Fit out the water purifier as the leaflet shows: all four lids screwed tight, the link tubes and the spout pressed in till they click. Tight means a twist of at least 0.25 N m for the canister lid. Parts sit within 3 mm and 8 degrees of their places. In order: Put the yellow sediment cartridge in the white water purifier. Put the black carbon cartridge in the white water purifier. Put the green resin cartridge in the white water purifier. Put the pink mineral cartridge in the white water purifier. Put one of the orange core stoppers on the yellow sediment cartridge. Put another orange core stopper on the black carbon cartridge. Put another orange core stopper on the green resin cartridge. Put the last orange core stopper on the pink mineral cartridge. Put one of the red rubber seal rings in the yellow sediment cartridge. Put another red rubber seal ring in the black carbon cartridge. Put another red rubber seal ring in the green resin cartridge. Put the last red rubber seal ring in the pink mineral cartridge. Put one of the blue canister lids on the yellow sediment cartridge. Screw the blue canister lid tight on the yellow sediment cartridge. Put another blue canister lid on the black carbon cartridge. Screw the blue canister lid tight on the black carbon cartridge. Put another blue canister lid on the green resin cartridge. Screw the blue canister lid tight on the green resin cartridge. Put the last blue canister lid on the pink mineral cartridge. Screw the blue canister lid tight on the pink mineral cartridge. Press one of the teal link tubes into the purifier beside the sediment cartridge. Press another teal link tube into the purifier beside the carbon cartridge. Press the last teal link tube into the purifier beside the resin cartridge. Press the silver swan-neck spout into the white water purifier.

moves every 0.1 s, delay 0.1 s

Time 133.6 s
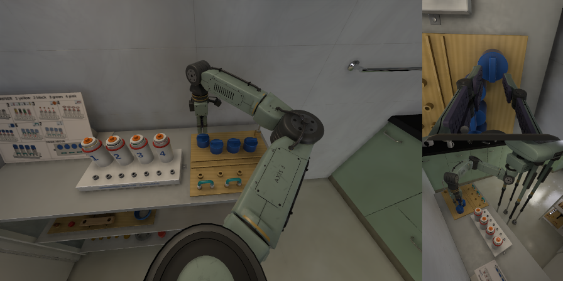C545 R484609381500600500490500599032e548563319 E495545

R500521499500502500500
R500520499
R500517500e503507499
R500511501e502503499
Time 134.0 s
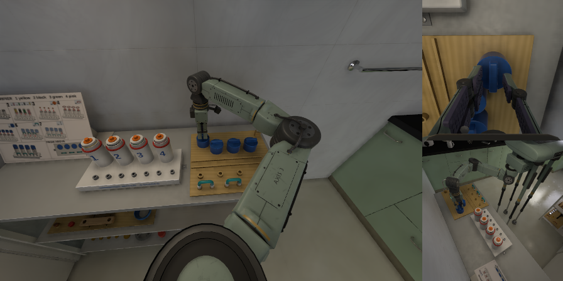C545 R484617380500600500492500600032e549567319 E495545

R501507500e502503499
R500504500e501501499
hold
hold
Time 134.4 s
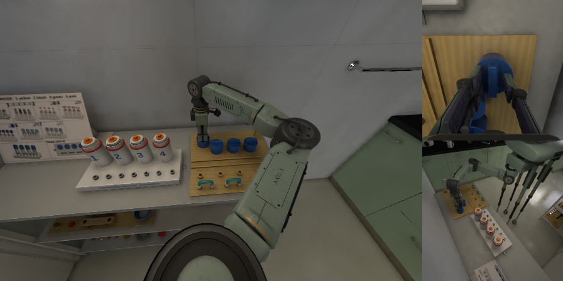C545 R484620381500600500492500600032e549568319 E495545

R500499500500500500468
hold
hold
hold
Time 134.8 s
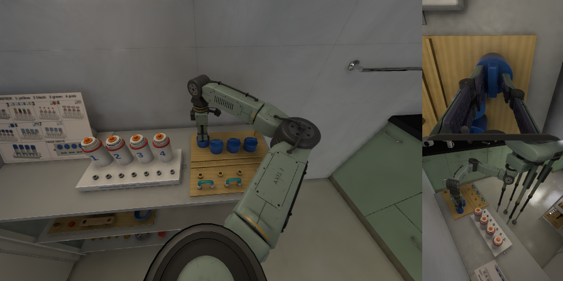C545 R484620381500600500492500600023e549568319 E495545

hold
hold
hold
hold
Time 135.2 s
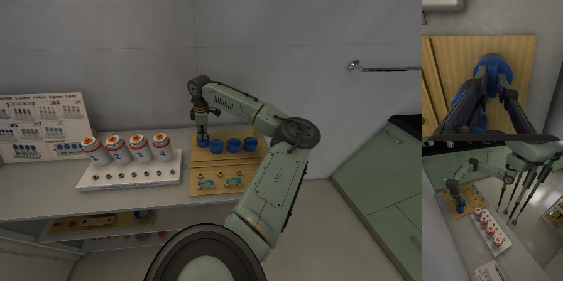C545 R484620381500600500492500600013e549568319 E495545

hold
hold
R500491500
R498480499
R491467497
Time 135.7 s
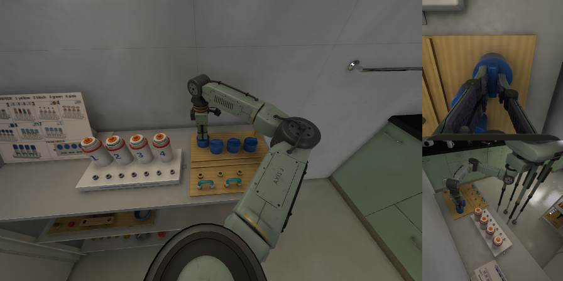C545 R484619381500600500492500600013e549568319 E495545

R484459495e488478504
R476458492500499500500e484476506
R469460490e480478508
R463464488500499500500e476479509
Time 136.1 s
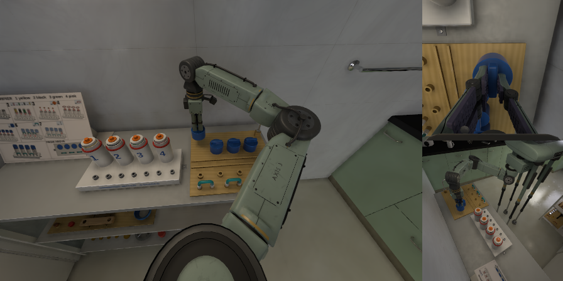C545 R479604379500600500492500600013e544559320 E495545

R461467488500498500500e473481510
R461468488e471480509
R459469487500498500500e470481508
R458471486e467483508
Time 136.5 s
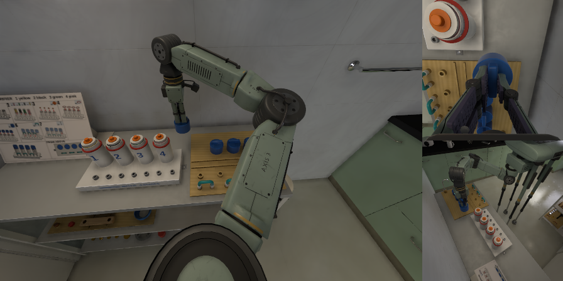C545 R460587373500600500490500599013e532550325 E495545

R456474487500499500500e465484507
R455477486500498500500e464485506
R454480485500498501500e462487506
R453483485500498501500e461489504
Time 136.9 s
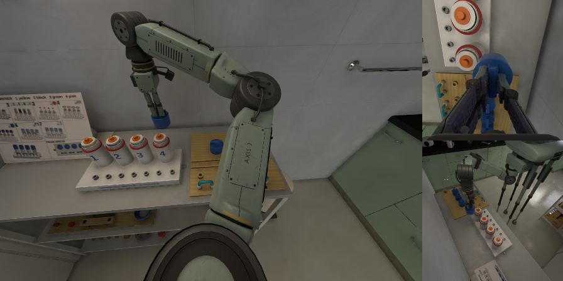C545 R441575367501600500487500599013e517543328 E495545

R452486485500498500500e459491503
R452487485e458492501
R452487485500499501500e457492499
R452487485500498501500e456493496
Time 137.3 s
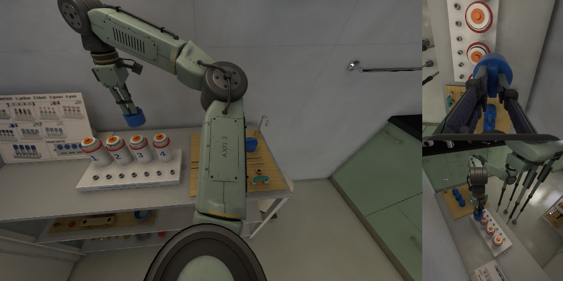C545 R420568360501600500485500599013e498539329 E495545

R452488485e454494493
R451488484501498500500e452495490
R451488484e450496487
R453491485e452498484
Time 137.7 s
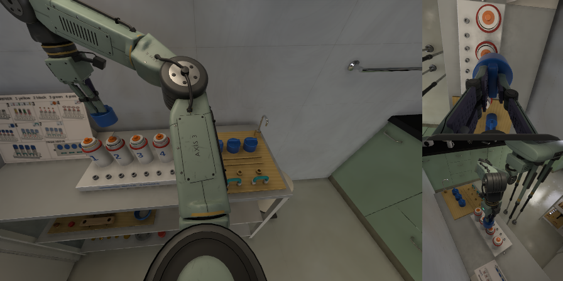C545 R401563354500600499483501599013e476536326 E495545

R456495486501499501500e454501483
R464502489e465503487
R476509493
R488512497
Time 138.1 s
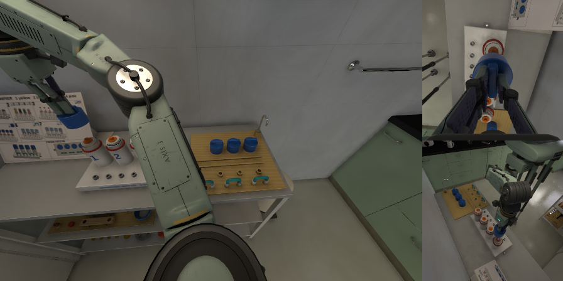C545 R379561347500600500481500598013e457536319 E495545

R497512500
R500507501
R501503500
R500501500
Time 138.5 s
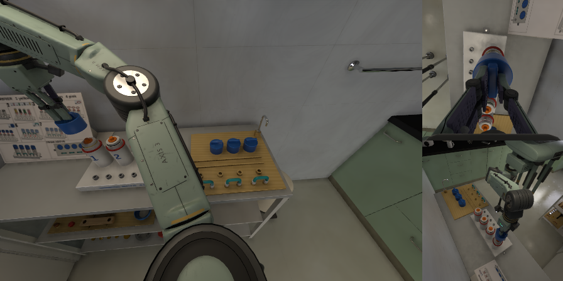C545 R376565346500600500481499598013e456538320 E495545

hold
hold
hold
R500506500
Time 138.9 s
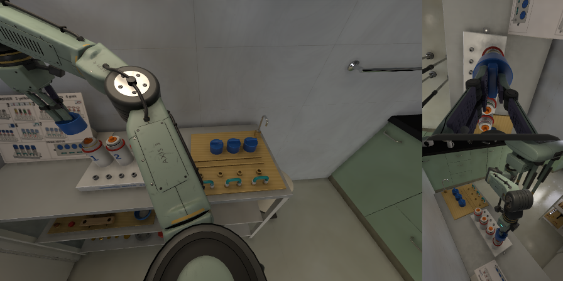C545 R376566346500600500481500598013e456538320 E495545

R500514500
R500523501
R501528501e509510510
R500529500e509510509
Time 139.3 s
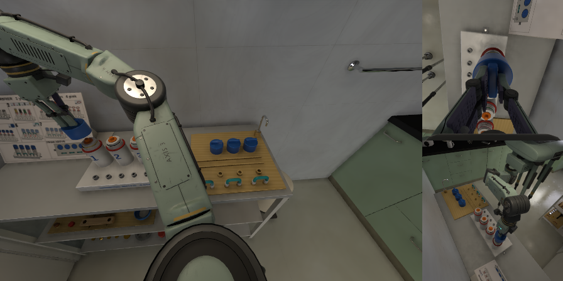C545 R376573347500600501481499598013e458541323 E495545

R500526500e507510508
R500520500e505508506
R500514500
R501510500
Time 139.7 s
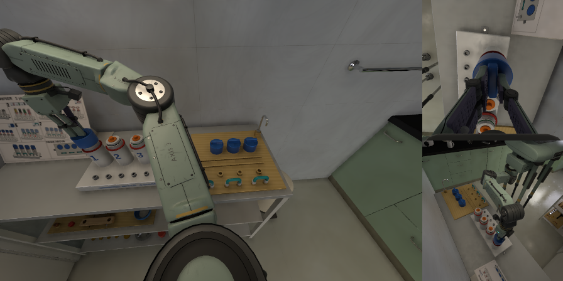C545 R376584347500600500481500598013e461545326 E495545

R500507500
hold
hold
R500502500499522500500
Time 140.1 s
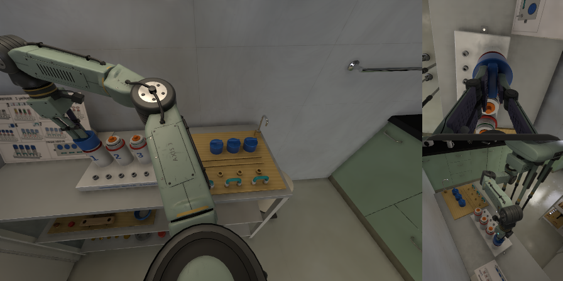C545 R376586347500600501481499598013e462547327 E495545

R500502500499544500500e501495498
R500502499500552500500
R500502499500554500500e501493498
R500502499500554500500
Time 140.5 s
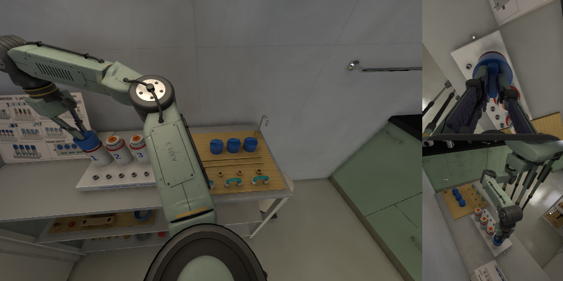C545 R376586347500600500542500591013e462545326 E495545

R500502499500553500500e501493497
R500502499500553500500
R500502499500553500500
R500502499500554500500
